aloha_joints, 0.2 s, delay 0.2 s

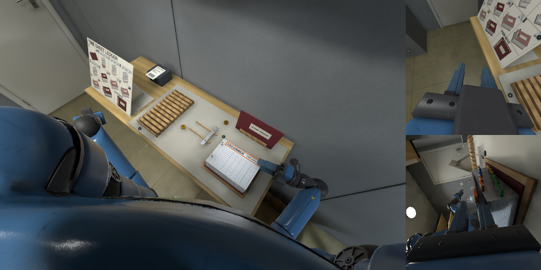R joints 31 -9 103 -94 109 4, 385 -155 99, 21 97 -9, -3 -9 -100, 24. L joints 55 0 135 0 -80 -15, 350 601 204, 47 67 -58, 70 -68 -21, 36. Torso joints 652. Base. Head 17 60. Camera 94 19 742, 48 14 -86, 29 -96 0
[0.963, 0.002, 2.358, 0.005, -1.403, -0.267, 0.39, 0.544, -0.151, 1.802, -1.643, 1.907, 0.067, 0.26, 0.652, 0.000, 0.000, 0.000, 0.291, 1.041]

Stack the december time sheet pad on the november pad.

[0.964, 0.001, 2.359, 0.006, -1.403, -0.267, 0.39, 0.615, -0.170, 1.830, -1.638, 1.926, 0.075, 0.26, 0.652, 0.000, 0.000, 0.000, 0.290, 1.041]
